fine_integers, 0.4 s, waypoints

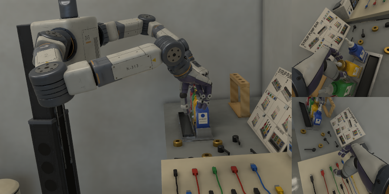R 560 -280 271, 0 1 -100, 61 79 1, 53, tips 15 13 124, 24 81 126, 7 81 125, -10 40 66, -21 39 59. L 527 241 190, -1 0 -100, -90 43 1, 47, tips 16 -16 124, 23 -78 125, 6 -77 125, -10 -40 66, -22 -39 60. Base. Camera 667 -1284 587, -24 94 -26, 97 23 -9
55983,-27989,27104,-10163,-29722,-89,5315,1544,1270,12412,2393,8080,12557,659,8092,12498,-952,4023,6558,-2100,3900,5939,52727,24133,19022,16733,-26509,-104,4656,1551,-1597,12425,2333,-7766,12532,628,-7742,12541,-981,-4030,6589,-2156,-3901,5964,0,0,0

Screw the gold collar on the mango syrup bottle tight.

55988,-27975,27059,-10161,-29720,-88,5317,1552,1279,12414,2385,8079,12470,656,8097,12494,-959,4040,6487,-2079,3900,5953,52805,24124,19106,25078,-18845,-102,4637,1558,-1607,12426,2350,-7810,12533,627,-7735,12545,-983,-4036,6604,-2091,-3862,5915,3,-1,0
